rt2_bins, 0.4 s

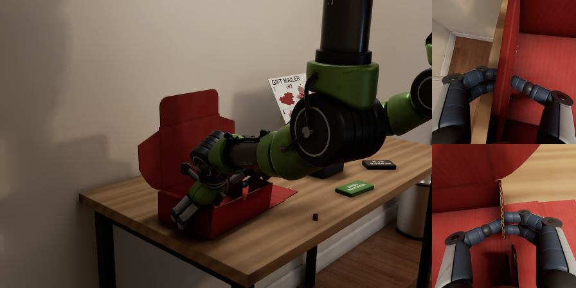R 554 -109 40, 71 3 -70, 5 -100 0, 0, tips 0 -8 128, 12 7 129, -12 7 130. L 499 125 18, 48 21 -85, 14 -98 -16, 8, tips 0 17 127, 12 -9 127, -12 -8 127. Base. Camera -265 811 501, 67 -69 -27, -72 -70 1

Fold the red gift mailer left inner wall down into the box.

0 128 128 128 128 128 128 254 128 129 127 128 128 128 128 128 128 128 131 128 134 127 132 255 128 126 127 128 129 128 128 130 128 128 128 128
